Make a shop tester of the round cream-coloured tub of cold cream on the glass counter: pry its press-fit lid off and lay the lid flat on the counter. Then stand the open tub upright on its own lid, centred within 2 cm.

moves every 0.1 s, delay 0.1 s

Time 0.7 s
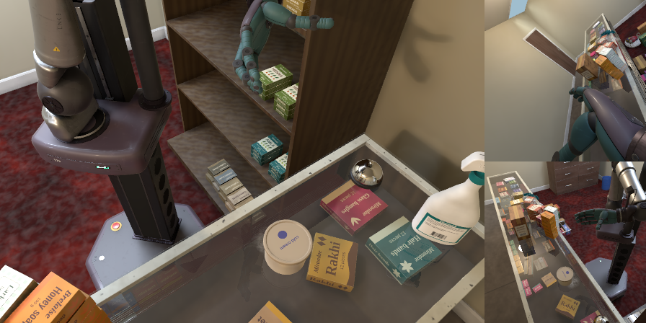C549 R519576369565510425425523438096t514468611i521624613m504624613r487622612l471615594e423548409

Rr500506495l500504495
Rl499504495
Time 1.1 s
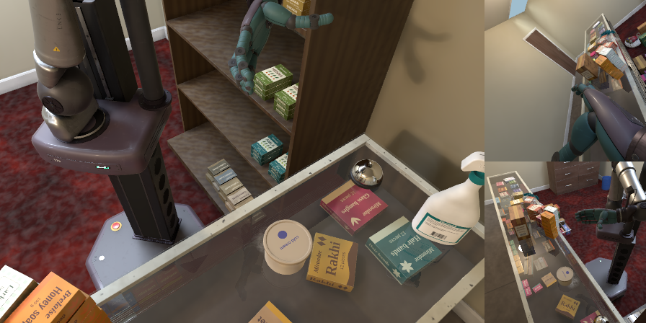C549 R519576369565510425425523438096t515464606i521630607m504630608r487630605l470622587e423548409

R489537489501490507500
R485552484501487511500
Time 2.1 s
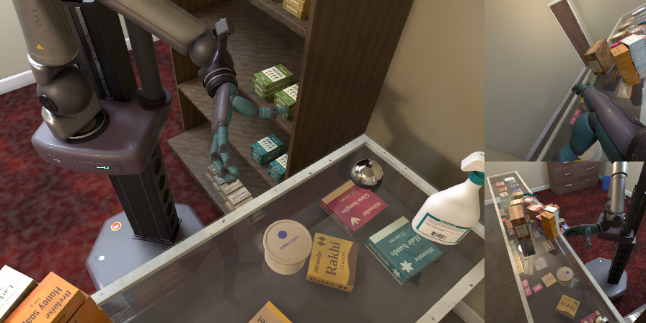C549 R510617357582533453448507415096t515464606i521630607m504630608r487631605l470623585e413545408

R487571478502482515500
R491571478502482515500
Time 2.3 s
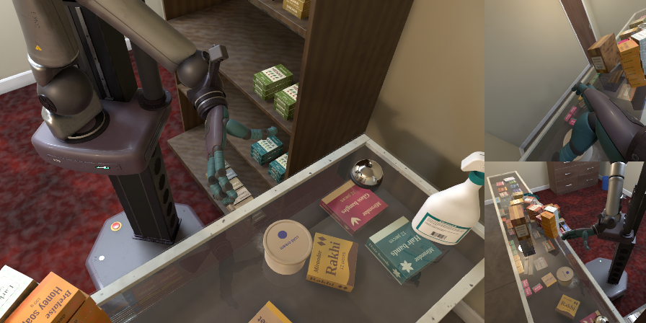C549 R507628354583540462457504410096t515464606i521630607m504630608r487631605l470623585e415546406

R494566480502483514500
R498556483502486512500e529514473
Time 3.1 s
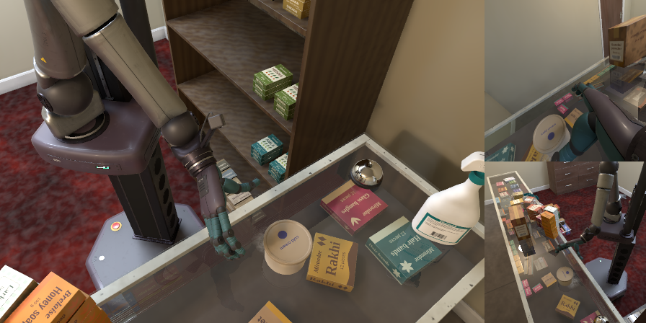C549 R506656346580557483479500402096t515464606i521630607m504630608r487631605l470623585e428552393

hold
hold
hold
R499500501
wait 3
R499512500499500498500t500504505i500492506m500493506r500492506l502493507
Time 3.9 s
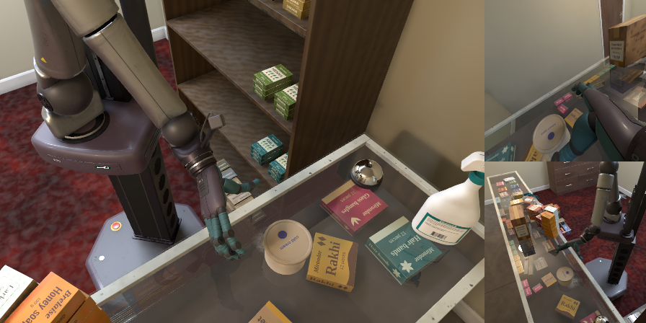C549 R506655346580557483479500402096t515464606i521630607m504630608r487631605l470623585e428552393

R500525500498500494500t500512510i500488510m500488510r500488510l502491510
R505541499498500490500i500488510m500488510r500488510l502495505
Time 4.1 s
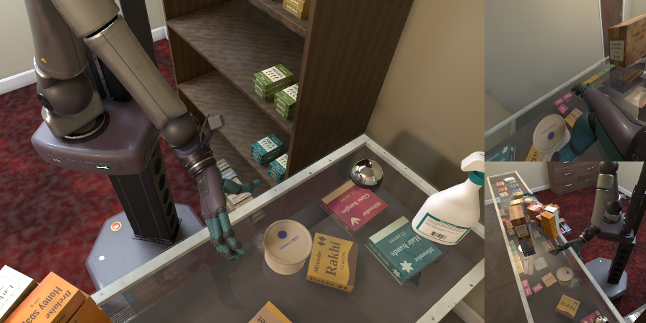C549 R506657346581556483480500402096t515466609i521626610m504627611r487627608l471619591e428552393

R512550498497500486500t500509506i500495504m500495504r500495504l500497502
R522551497497500485500t500504503i500498501m500499500r500497502l500499501
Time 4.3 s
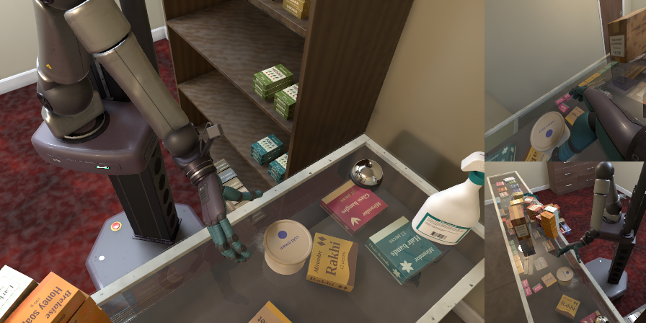C549 R507663346584552482479499402096t515474615i521619617m504619618r487619614l472615594e434556388

R530548495497500485500t500507503i500493503m500496501
R534537495t500497498i500498501m500498501
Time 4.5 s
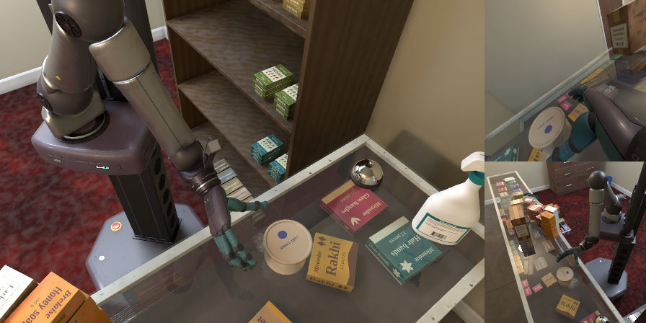C549 R511670345587545481479499402096t515477618i521618617m504619618r487618615l472615595e443565380

R533527494499500494500t500498499
R526517495t500504501i500498501m500499500
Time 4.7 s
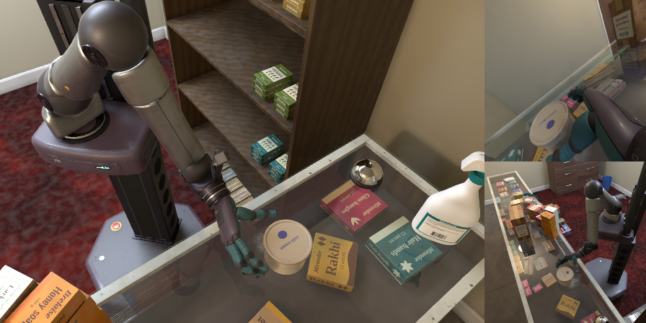C549 R516676344590539481479500402096t515478617i521614618m504616619r487617615l472614595e451574375

R519510497t500519506i500490504m500495501
Rt499500500i500502499m500501500
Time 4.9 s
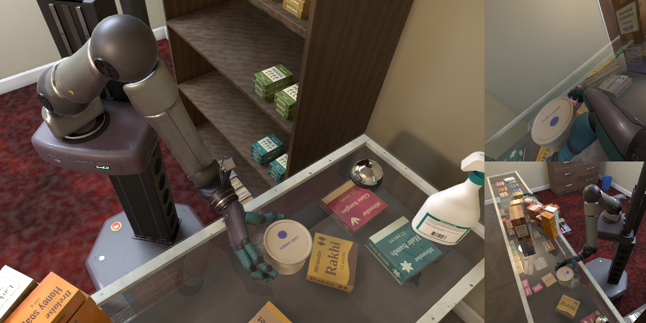C549 R521679343590538481479500402096t515480618i521614619m504616619r487617615l472614595e454578374

R505503500t500493498i500505498m500502500
hold
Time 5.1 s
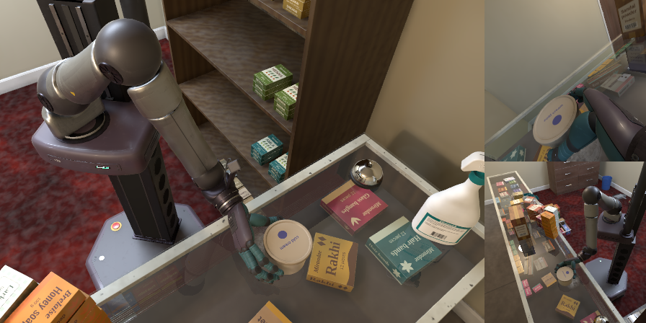C549 R522679343590538481479500402096t515485620i521612619m504615619r487617615l472614595e455580373

hold
Rt500499499
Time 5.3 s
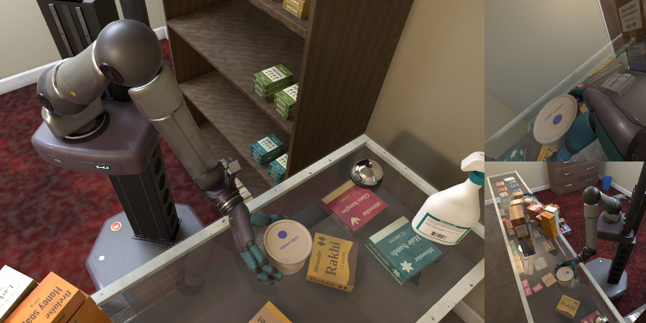C549 R523680343590538481479500402096t515478618i521616618m504616619r487617615l472614595e456580373

hold
hold
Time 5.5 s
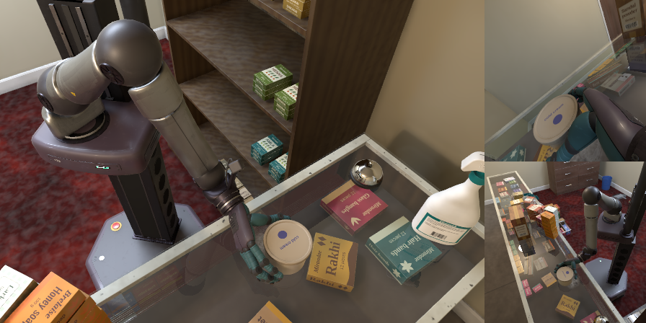C549 R523680343590538481479500402096t515477617i521616618m504616619r487617615l472614595e456580373

hold
Rt500509505i500488507m500489506r500488506l500489508
Rt500511506
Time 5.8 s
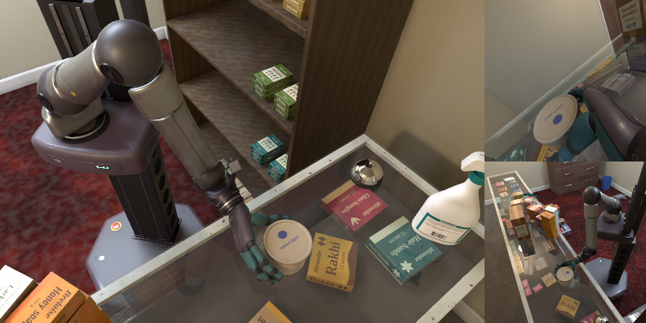C549 R523680343590538481479500402096t515478617i521616618m504616619r487617615l472614595e456580373

Rt500510505i500486506m500489505r500488505l500490507
Rt500511504i500494502m500489502r500490501l501490505
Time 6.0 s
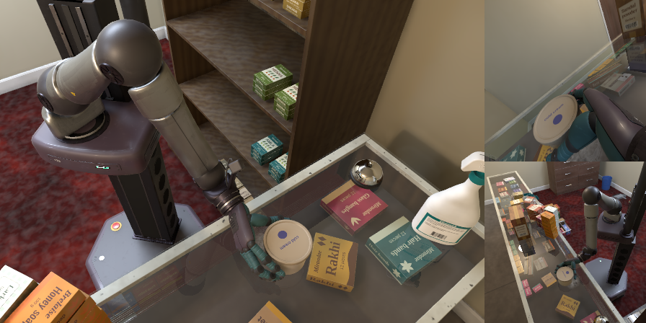C549 R523680343590538481479500402096t515484621i521609623m504608624r487608620l472606601e456580373

Rt501498499i500501500m500487501r500487500l501491504
Rm500488500r500488500l500492504
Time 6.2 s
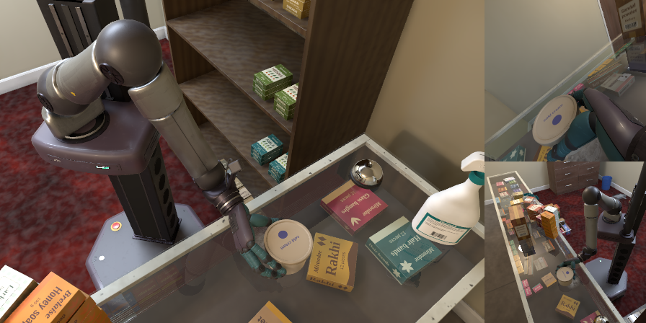C549 R523680343590538481479500402096t514487623i521604625m504603625r487602622l472601604e456580373

R499500500m500494500r500487500l500498501
Rt500516504i500493502m500499500r500504500l500503499
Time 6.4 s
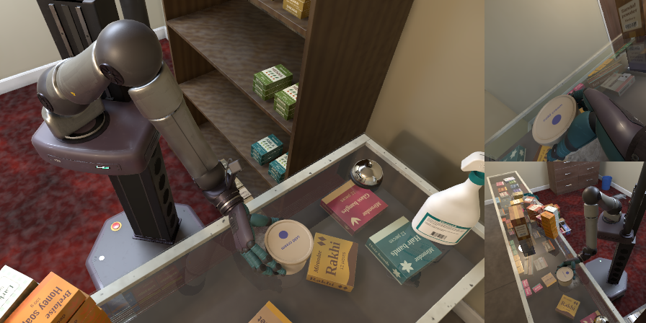C549 R523680343590538481479500402096t515486622i521607624m504595626r487594621l472595607e456580373

Rt500535506i500483504m500496500
Rt501548503i499477504m500492500
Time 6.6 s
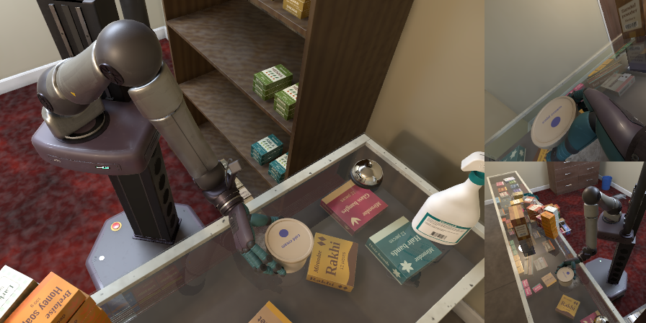C549 R523680343590538481479500402096t515486622i521605624m504593626r487591622l472595607e456580373

R499500500500500501500t501541501m500486499
R500500500501500503500t501544500i500477503m500479498r500493501l500496502
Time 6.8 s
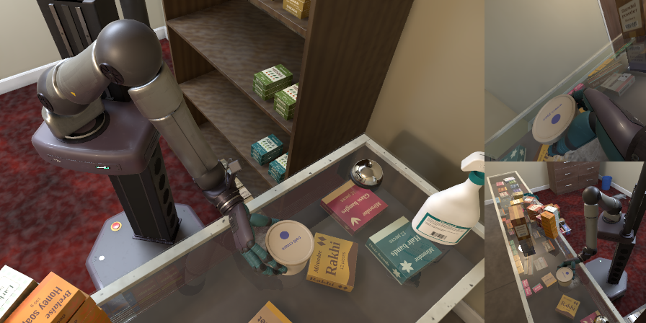C549 R523680343590538481479500402090t515494625i520600626m504597626r487597621l472597606e456580373

R500500500501500506500m500478497r500493501e497491508
R501501500502500509500m500479498
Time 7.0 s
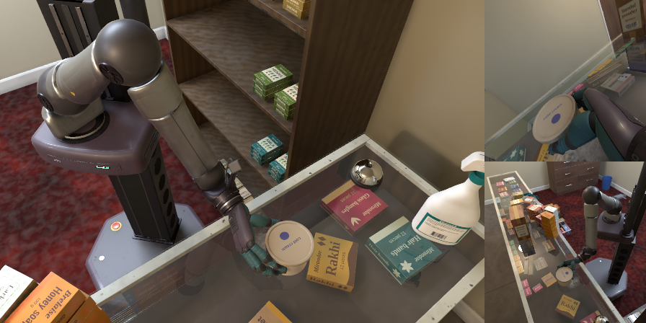C549 R523680343590539481479500402086t515496625i520599626m504596625r487596622l472597606e455580374

R501501500502500511500r500496500
R501502500502500512500
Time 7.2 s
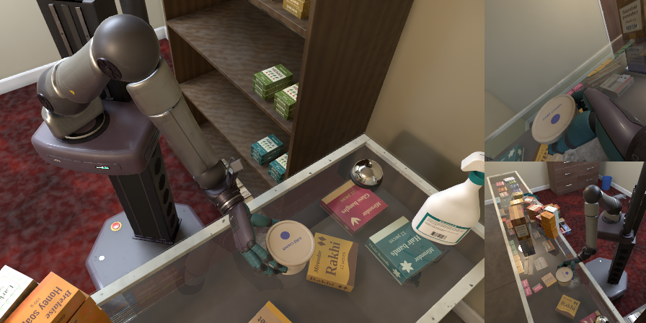C549 R523679343589542481479500402085t517496625i520597626m504594625r487593622l472594608e455578375

R501502500502500512500t498543499r500497500
R501502500502500512500t496543499i501480502r500496500
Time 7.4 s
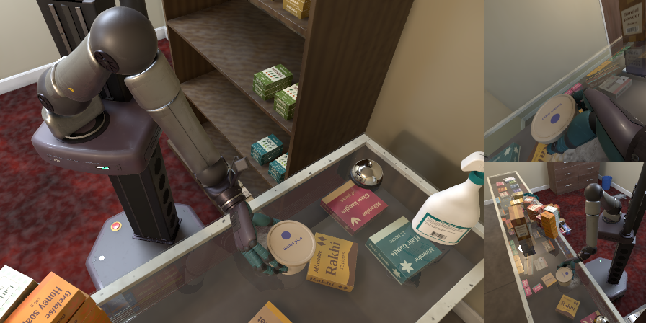C549 R523679342587546481479500402085t518495625i520597626m504594626r487592622l472594608e454576376

R501502500502500510500
Rt495543499r501500500
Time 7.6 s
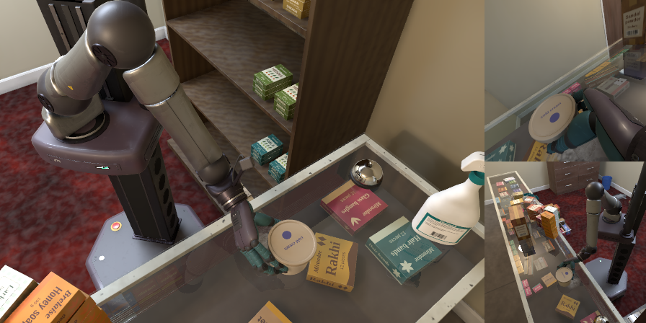C549 R523680342584551482479500402084t518496625i520596627m504594626r487591622l472594608e453574378

Ri501481502r500504500
R500503501501500503500
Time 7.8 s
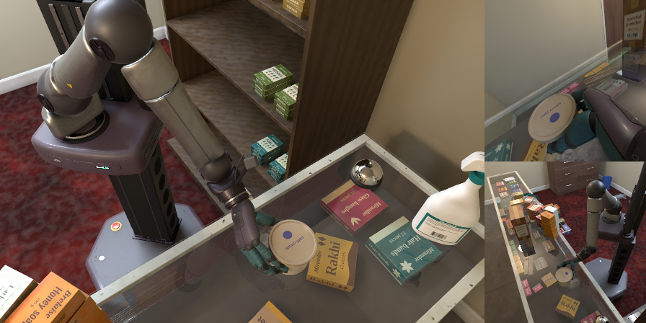C549 R523680342581556482479499402083t518496625i520596627m504593626r488590622l472594608e452573379

Rt495541499i501482502m500483498r500495500
Ri500482502r500495500
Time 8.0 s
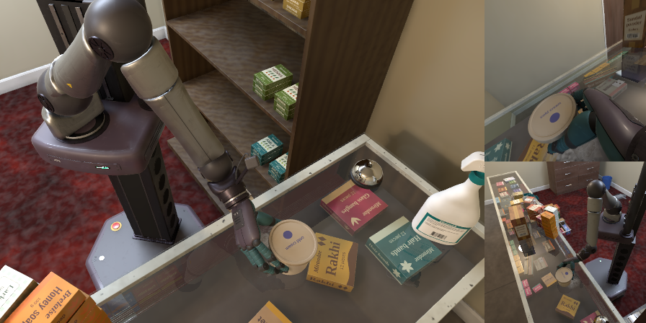C549 R523680342581556483479500402083t517496625i521596627m505593626r488593622l472594608e452573379

hold
Rt496541499m499482498r500503500
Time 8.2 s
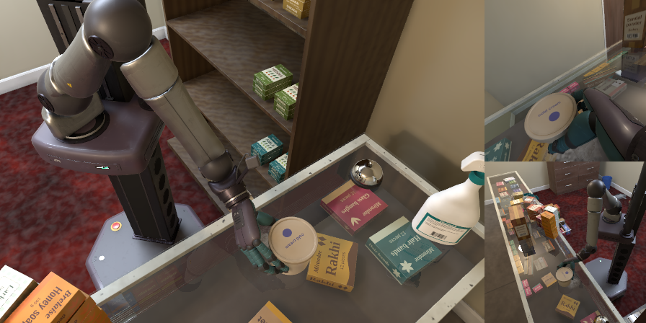C549 R523680342581557483479500402083t516497625i521596627m505593626r488590622l472594608e452573379

hold
Rt498521502i500491502m500491500r500501500
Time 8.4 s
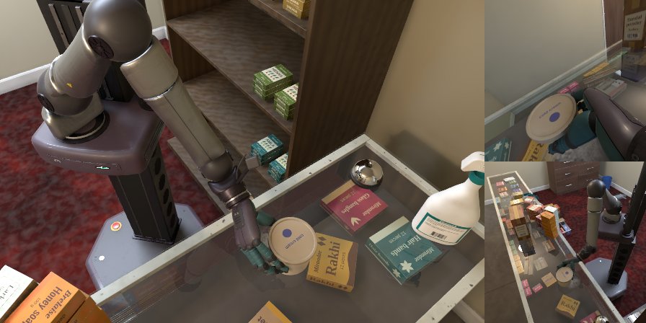C549 R523680342580557483479500402083t515497625i521596627m505593626r488590622l472594608e452573379

Rt501500500i501500500m501500500r500498500
Rt501498500i500502500m500502500r499500500l500502499
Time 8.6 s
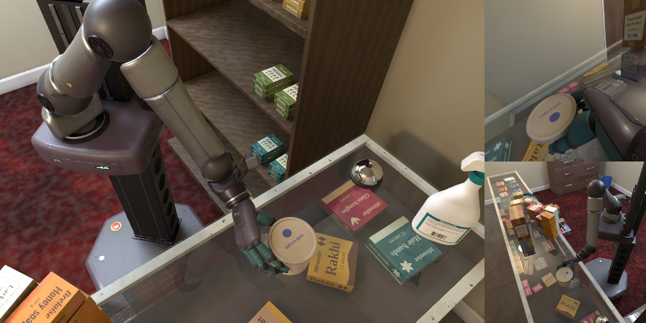C549 R523680343580557483479500402084t515497625i521596627m505594626r488592622l472594608e452572379

Rt500497500i500503500m500504500r500503500l500504498
Rt499493497i500510496m499516498r500516500l500512494
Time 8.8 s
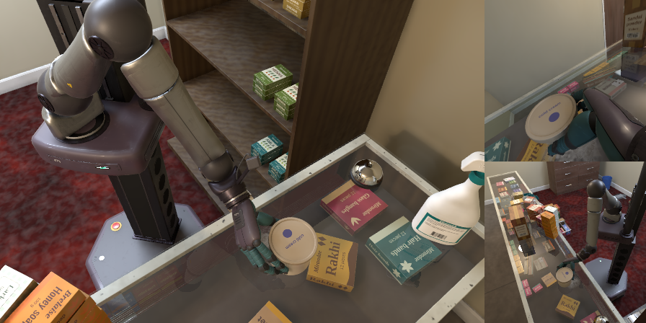C549 R523680343580558483479500402089t516493625i521599626m505595626r487591622l472594608e452573379

Rt499487494i500512494m499516497r500520497l499516491
Ri500512493
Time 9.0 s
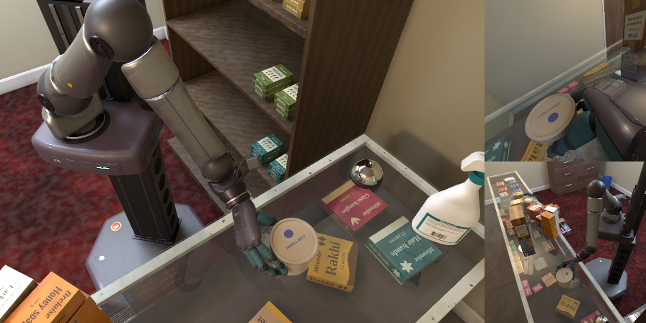C549 R523680343580558483479500402095t516491624i521602625m505600626r487597622l473597606e452573379

Rt500495498i500511493
Rt500501500i500502498
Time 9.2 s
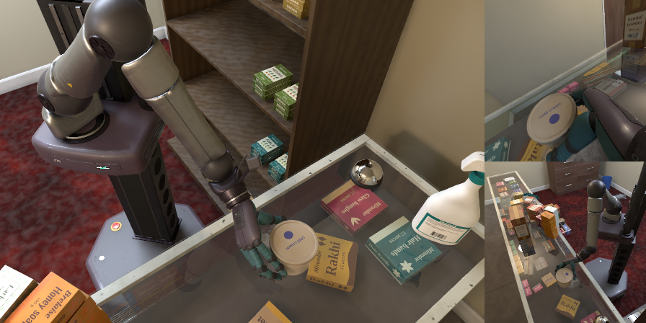C549 R523680343580558483479500402096t515482620i521610623m504611623r487610620l472607600e452573379

Rt500502501i500499501
hold
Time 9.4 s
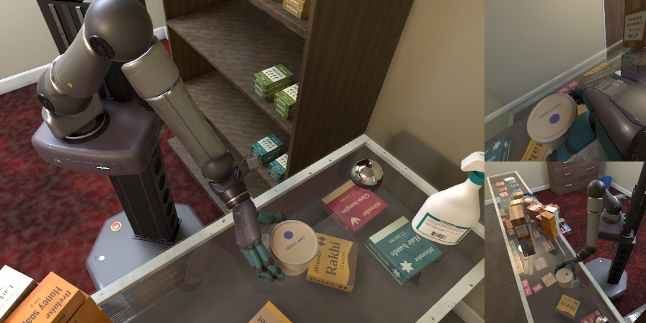C549 R523680343580558483479500402096t515482620i521614619m504612623r487612619l472608600e452573379

hold
hold
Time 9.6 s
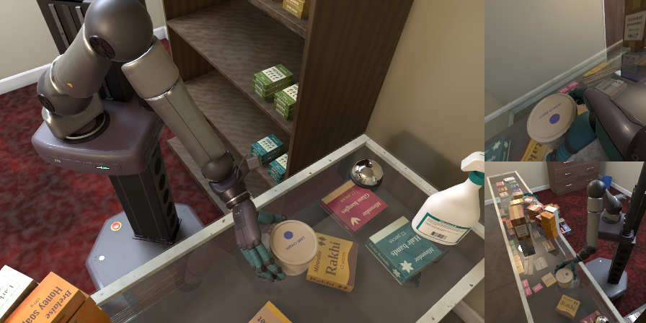C549 R523680343580558483479500402096t515482620i521612621m504612623r487612619l472608600e452573379

R501498500499497504500t500496498i500505497m500506496r501506496l500506495
R503495500499494509500t499494497
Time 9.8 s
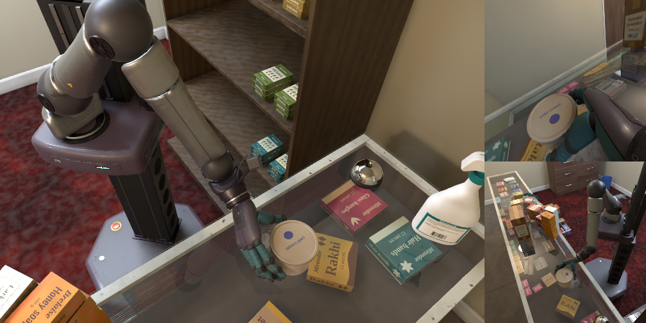C549 R523680343580558483479500402096t515482620i521611621m504612623r487612619l472609599e452573379

R505492499498490514500t499495497l500504497
R506490500498488518500m500501499r500502499l499504497
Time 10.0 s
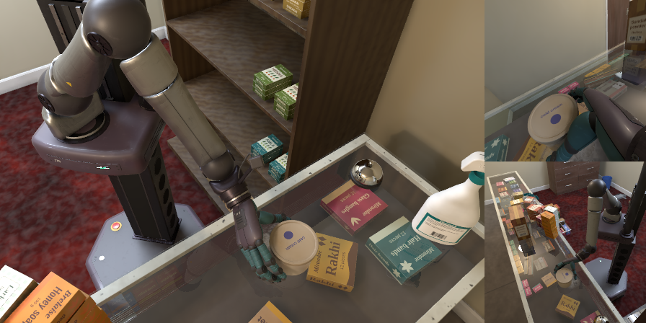C549 R524680343577562485483498402096t515478618i521616619m504617619r488617616l472612597e452572380

R507489499498487520500i500501499
R508489500498486521500t501500500
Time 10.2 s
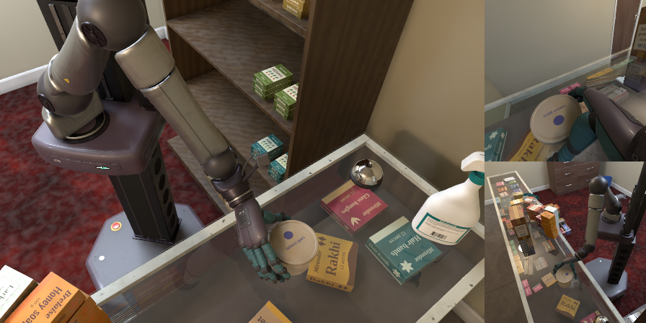C549 R524679342572569489489496401096t514477617i521616618m504617619r488618615l472614595e450569382

R508489500498486521500
R509489500498486521500
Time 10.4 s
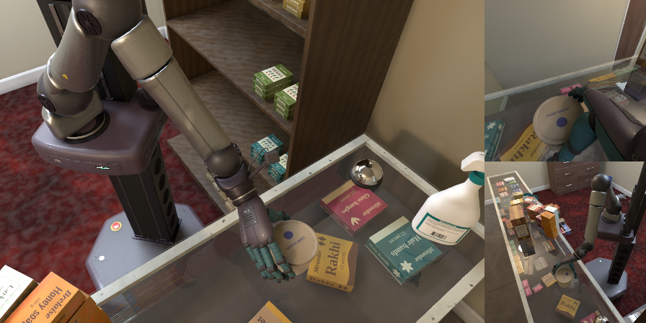C549 R526677342564577493497494400096t515477617i521617617m504617619r488618615l471615594e448566385

R509488500498486521500
R509489501498486521500
